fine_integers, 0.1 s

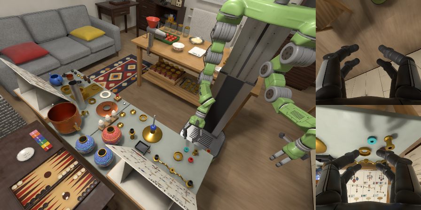R 540 -54 96, 57 8 -81, -15 99 -1, 35, tips 18 -26 147, 18 25 146, -18 25 146, -18 -25 146. L 413 390 183, 0 0 -100, -86 52 0, 42, tips 18 29 146, 18 -29 147, -18 -29 147, -18 29 147. Base. Camera 1093 6 883, -60 -35 -72, -58 81 10
54003,-5402,9640,-1944,25162,465,3473,1839,-2567,14666,1842,2506,14616,-1842,2537,14642,-1842,-2478,14631,41339,38979,18336,15418,-27371,49,4170,1842,2915,14634,1842,-2856,14651,-1842,-2856,14651,-1842,2854,14651,0,0,0

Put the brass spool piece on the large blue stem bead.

53847,-367,8699,-2772,24988,901,3510,1839,-2509,14687,1842,2547,14624,-1842,2580,14633,-1842,-2515,14640,41334,39002,18327,15416,-27366,66,4194,1842,2939,14639,1842,-2891,14658,-1842,-2892,14658,-1842,2889,14658,-2,15,1
